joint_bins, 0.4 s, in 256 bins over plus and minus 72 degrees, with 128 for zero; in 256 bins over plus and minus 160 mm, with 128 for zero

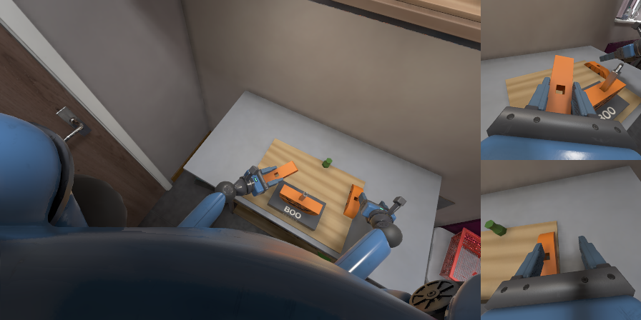R joints 41 -11 97 30 -44 138, 454 -435 84, 73 -17 -66, -22 -97 0, 67. L joints -23 -18 98 72 -27 97, 435 -37 150, 62 -73 -28, -77 -63 -7, 42. Torso joints 753. Base. Camera 91 17 899, 44 12 -89, 26 -96 0

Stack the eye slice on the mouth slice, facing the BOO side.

128 128 128 128 128 128 183 132 140 137 105 89 146 88 128 128 128 128
